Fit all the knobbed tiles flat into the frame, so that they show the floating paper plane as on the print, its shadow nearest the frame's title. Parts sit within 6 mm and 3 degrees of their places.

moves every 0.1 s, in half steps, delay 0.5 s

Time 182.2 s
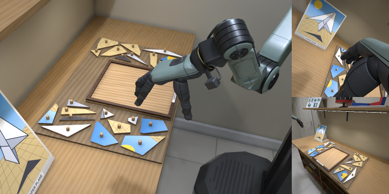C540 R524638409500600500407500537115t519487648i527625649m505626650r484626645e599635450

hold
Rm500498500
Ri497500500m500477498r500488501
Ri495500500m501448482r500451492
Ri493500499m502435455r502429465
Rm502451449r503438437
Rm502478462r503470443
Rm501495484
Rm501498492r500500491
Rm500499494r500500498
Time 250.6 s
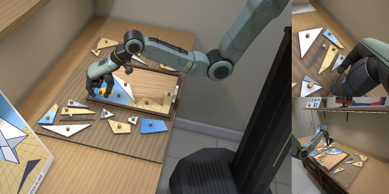C540 R466702492501600500400501507014t520532649i520580650m508552589r487548580e576663503

R474504493502510502500
hold
R503500504
hold
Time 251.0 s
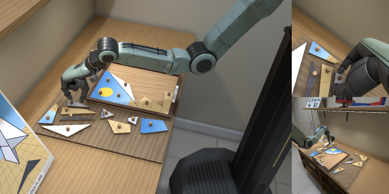C540 R446702486500600499405501532014t520532649i520580650m508552589r487548580e558651496

hold
hold
R498502500
hold
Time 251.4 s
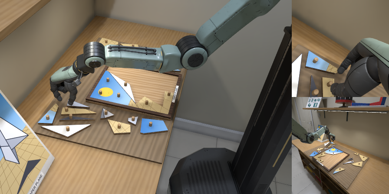C540 R440703484500600500408500539014t520532649i520580650m508552589r487548580e554648495

hold
hold
R500526502t500503500i500498500
R501548504t500505500i501495500
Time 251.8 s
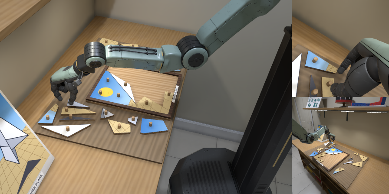C540 R440703484500600500408500539014t520532649i520580650m508552589r487548580e554648495

R500546502t500505500
R500532500t500505500i501495500
R500520500t500505500i500496500m500500501
Rt500505500i500496500
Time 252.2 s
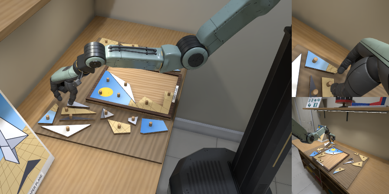C540 R440705484500600500408500539014t520533649i520580650m508552589r487548580e554648495

R500502500t500505500i500495500
Rt499505500i500495500
Rt500501500i500499500
Rt500504498i501496498m500500498r500500499
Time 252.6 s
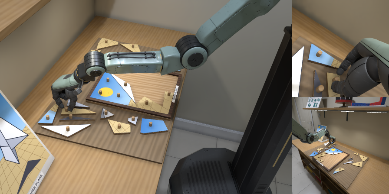C540 R440713485500600500408500539005t520539649i521574650m508552589r487548580e554647495

Rt501505498i501495498m500500496r500500496
Rt500507498i501494498
Rm500500496r500500496
Rm500500496r500500497
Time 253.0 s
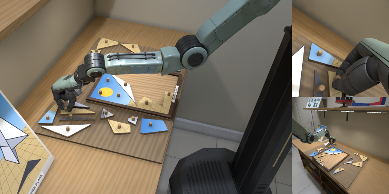C540 R440713485500600500408500539000t520542649i521571651m508552590r487548580e554647495

Rm500500496r500500497
hold
R502498500m500501497r500501498
hold
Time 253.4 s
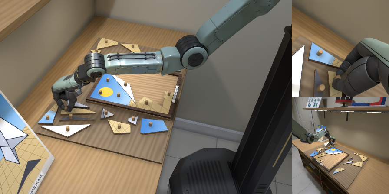C540 R440713485500600500408500539000t520543649i522570650m508552586r487548576e554647495

hold
hold
R500476500
R502456502
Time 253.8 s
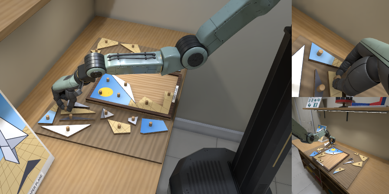C540 R441713485500600500408500539000t519543649i522570650m508553582r487549573e554648495

R520450507500494500500
R539454515500488500500
R557466524500482498500
R569480530500478498500
R577488531500476500500t502506499r500501499
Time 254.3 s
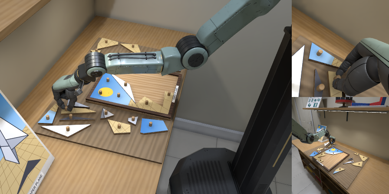C540 R441711485500600500408500539000t519543649i522570650m508553580r487549572e555648495

R590492536500470498500
R603498542500466498500
R612502546500464498500
R617504548500462498500
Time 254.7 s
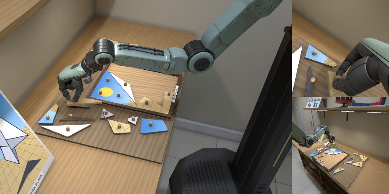C540 R450701488499600500404499529000t519543649i522570650m508553580r487549572e567657500

R619502547500462498500
R619502547500462498500
R617502548500460498500
R619504549499460496500
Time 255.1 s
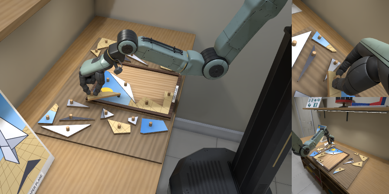C540 R468699495499600500400499509000t520543649i522570650m508553580r486550571e582665505

R619504549501462496500
R619502547502462498500
R616502546500462498500
R614502546499462496500
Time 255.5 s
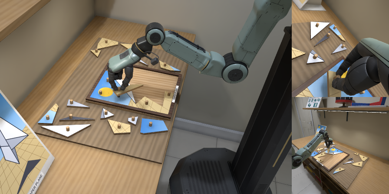C540 R497699507498600500403498477000t520543649i522570650m508553580r486550571e609672510

R599502541501468496500
R579504532501474496500
R551504521499482496500
hold
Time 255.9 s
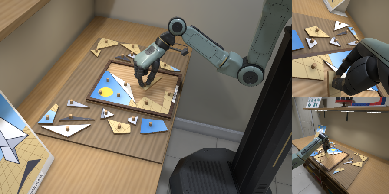C540 R524699517498600500414498449000t520543649i522570650m508553580r486550571e624672507

hold
R500500500502500498500
hold
R502502502
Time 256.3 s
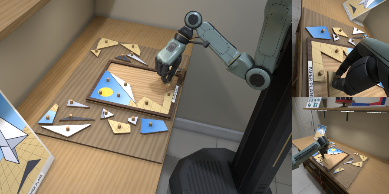C540 R544700525499600500427499431000t520543649i522570650m508553580r486550571e628672502

R503512504500494500500
R503524504500488500500
R503532504
R500534502
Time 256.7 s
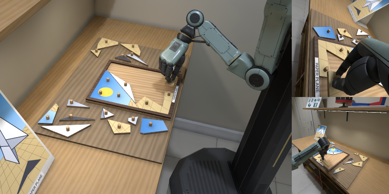C540 R545700526500600500428500430000t520543649i522570650m508553580r486550571e628672503

R500530500
R502522498
R502514498
R503506495
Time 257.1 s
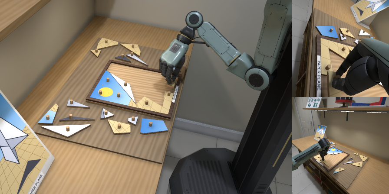C540 R545703526500600500432500427000t520543649i522570650m508553580r486550571e628672503

R505502493
R503502495500502500500
R502502498
R502504498
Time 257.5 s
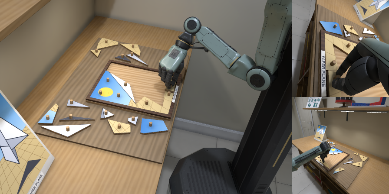C540 R546710526500600500432500427000t520543649i522570650m508553580r486550571e629672502

hold
R500502500
hold
hold
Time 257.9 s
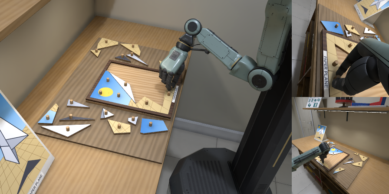C540 R546710525500600500432500427000t520543649i522570650m508553580r486550571e630672501

Rt500504498i500496499
R500500500t500501500i500499500
Rt500499500i500501500
hold
Rt500499500i500501500
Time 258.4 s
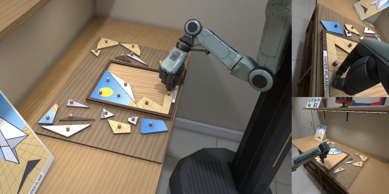C540 R546710525500600500432500427001t520542649i521571650m508553580r486550571e630672501

Ri500501500
Rt501496500i500504500
R500496500t500490500i499507500m500500503r500499503
R500482500t500487499i499508500m500499506r500498506
R498468502t500492500i499505500r500499506
R487464517500510500500t500498500m500499505r500499505
R470468534500524500500m500500503r500500503
R448478560500542500500m500500503
R428490584500556500500r500500501
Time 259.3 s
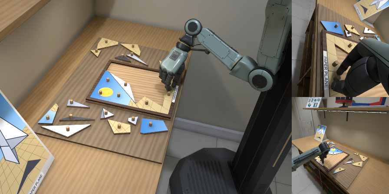C540 R546709525500600500432500427012t520534649i521578650m508553583r487549574e630672501

R420496594500562500500r500500501
R420498596500564500500
R420500594502566500500
R420500594502564502500
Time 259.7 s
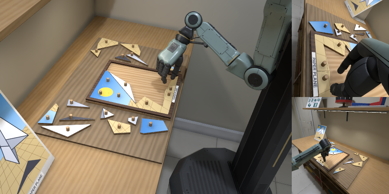C540 R541702531500600500423500437016t520532649i520580650m508552588r487548579e627672503

R420500594502564502500
R420500594504564501500
R420500594504564501500
R420500594502564502500
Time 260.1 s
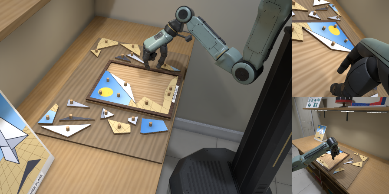C540 R522702554501600499401501486015t520532649i520580650m508552589r487549580e614672513

R418500594502564502500
R419500592504564501500
R426498585504560501500
R433498577504554501500
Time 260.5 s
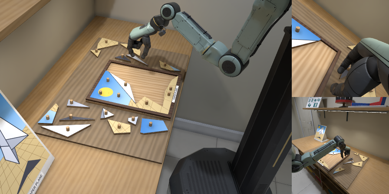C540 R504702575501600499406501534015t520532649i520580650m508552589r487549580e601670523

R439500568504548501500
R450500558504540499500
R455502553502536500500
R456502551502534502500
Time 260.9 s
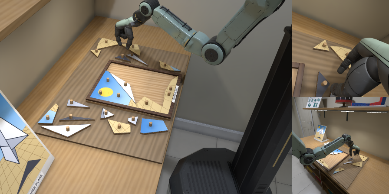C540 R487702596500600498432501574015t520532649i520580650m508552589r487549580e582662533

R461504544502530500500
R468504534502526500500
R471504532502522500500
R482504522502514500500
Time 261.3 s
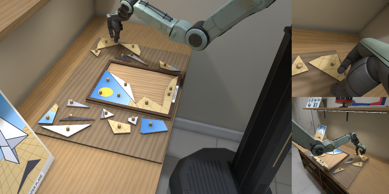C540 R475702610500600499460501592015t520532649i520580650m508552589r487549580e565651541

R493500507
hold
hold
R502524500t500502500i500499500
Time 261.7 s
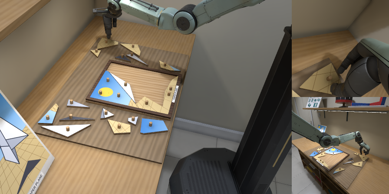C540 R468703619500600499480501598015t520532649i520580650m508552589r487549580e552637548

R502548502t499505500i500495500
R502546502t499506500
R500532500t500506500i501494500e494498503
R502520500t500506500i501494500e496500501
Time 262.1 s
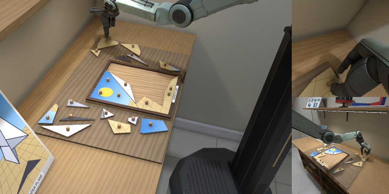C540 R467703620500600500482500598015t520532649i520580650m508552589r487549580e551635548

R502508500t500505500i501494500
R498500500500502502500t500505500i500494500
Rt500506500i500494500
Rt500503499i500497499
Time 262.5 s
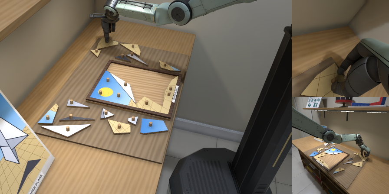C540 R467712620500600500482500598007t519538649i521575650m508552589r487549580e549633549

Rt501506498i501495498m500500497r500500497
Rm500500496r500500496
Rt501508498i501492498
Rm500500496r500500497
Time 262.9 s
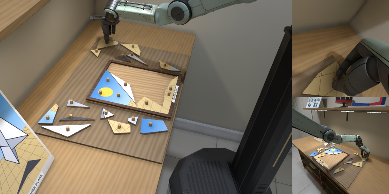C540 R467713620500600500483500598000t519542650i521570651m508552589r487549580e549632550

Rm500500496r500500497
R500496500
R500480500m500500497r500501497
R502462498500498500500
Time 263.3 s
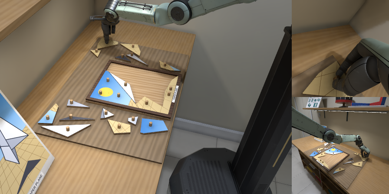C540 R467713620500600500483500598000t519543649i521570650m508552586r487549576e549633550

R509458492500492500500
R517464485500486500500
R521468480500480500500
R525476471500474498500
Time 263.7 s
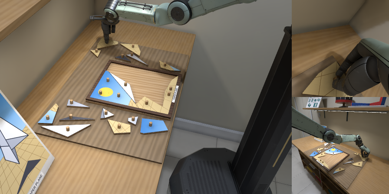C540 R467711620500600500483500598000t519543649i521569651m508553582r487549573e550634549

R532486464500468498500
R537490461498464500500
R533490468498468500500
R517494483500482500500
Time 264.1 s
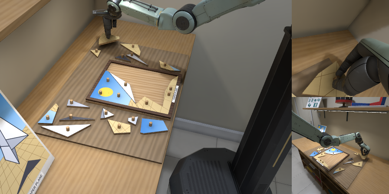C540 R469704618499600500475500597000t519543649i521569651m508553581r487550572e555641546

hold
R498502500
hold
hold
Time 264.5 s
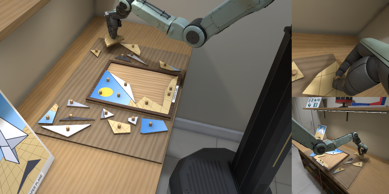C540 R477700609500600500450500586000t519543649i521569651m508553581r487550572e569654540

R502500500
Re502488500
Re502476500
Re502470500
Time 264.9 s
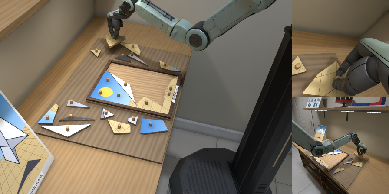C540 R478700609500600500448500585000t519543649i521569651m508553581r487550572e570655540

Re502470498
Re502466498
Re502464500
Re502464500
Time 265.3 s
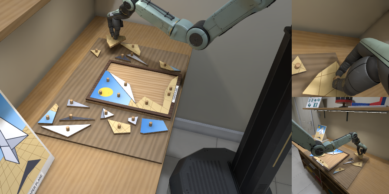C540 R478700609500600500448500585000t519543649i521569651m508553581r487550572e570652540

Re500466500
Re500470500
R500498500e500476500
Re500484500
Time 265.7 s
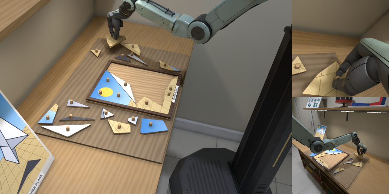C540 R478700609500600500448500585000t519543649i521569651m508553581r487550572e571645540

hold
hold
hold
hold
